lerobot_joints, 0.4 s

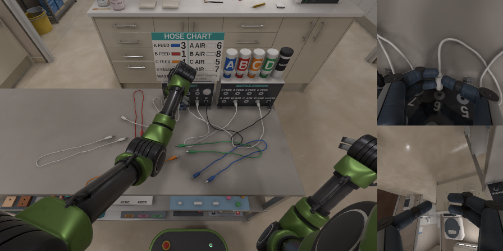R joints 46 3 135 -26 -83 -106, 412 -585 1009, 61 -32 -72, 41 91 -6, 27, tips 0 -23 130, 12 21 131, -12 21 130. L joints -19 43 62 -32 -105 -82, 697 46 883, 9 -17 -98, 9 98 -17, 4, tips 0 10 127, 12 -11 130, -12 -12 131. Torso joints 570. Base. Head 0 54. Camera 107 -2 1566, 58 0 -82, 0 -100 0
{"right_j1.pos": 45.7, "right_j2.pos": 3.1, "right_j3.pos": 134.6, "right_j4.pos": -25.8, "right_j5.pos": -83.2, "right_j6.pos": -106.2, "right_grip.pos": 21, "right_thumb_x.pos": 0.0, "right_thumb_y.pos": -22.6, "right_thumb_z.pos": 129.8, "right_index_x.pos": 11.5, "right_index_y.pos": 21.1, "right_index_z.pos": 130.7, "right_middle_x.pos": -11.5, "right_middle_y.pos": 21.0, "right_middle_z.pos": 130.4, "left_j1.pos": -19.2, "left_j2.pos": 42.7, "left_j3.pos": 62.5, "left_j4.pos": -32.0, "left_j5.pos": -105.5, "left_j6.pos": -81.8, "left_grip.pos": 3, "left_thumb_x.pos": 0.0, "left_thumb_y.pos": 10.1, "left_thumb_z.pos": 126.9, "left_index_x.pos": 11.5, "left_index_y.pos": -10.6, "left_index_z.pos": 130.1, "left_middle_x.pos": -11.5, "left_middle_y.pos": -12.1, "left_middle_z.pos": 130.5, "t1.pos": 569.9, "forward.pos": 0.0, "left.pos": 0.0, "turn_left.pos": 0.0, "pan.pos": -0.1, "tilt.pos": 54.5}

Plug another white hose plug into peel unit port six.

{"right_j1.pos": 45.6, "right_j2.pos": 3.1, "right_j3.pos": 134.6, "right_j4.pos": -25.9, "right_j5.pos": -83.1, "right_j6.pos": -106.2, "right_grip.pos": 21, "right_thumb_x.pos": 0.0, "right_thumb_y.pos": -22.5, "right_thumb_z.pos": 129.8, "right_index_x.pos": 11.5, "right_index_y.pos": 21.9, "right_index_z.pos": 131.1, "right_middle_x.pos": -11.5, "right_middle_y.pos": 21.8, "right_middle_z.pos": 130.8, "left_j1.pos": -18.8, "left_j2.pos": 44.8, "left_j3.pos": 58.6, "left_j4.pos": -31.7, "left_j5.pos": -103.2, "left_j6.pos": -80.4, "left_grip.pos": 0, "left_thumb_x.pos": 0.0, "left_thumb_y.pos": -6.8, "left_thumb_z.pos": 114.5, "left_index_x.pos": 11.5, "left_index_y.pos": 4.5, "left_index_z.pos": 121.2, "left_middle_x.pos": -11.5, "left_middle_y.pos": 3.2, "left_middle_z.pos": 121.7, "t1.pos": 569.9, "forward.pos": 0.0, "left.pos": 0.1, "turn_left.pos": 0.0, "pan.pos": 0.1, "tilt.pos": 54.5}
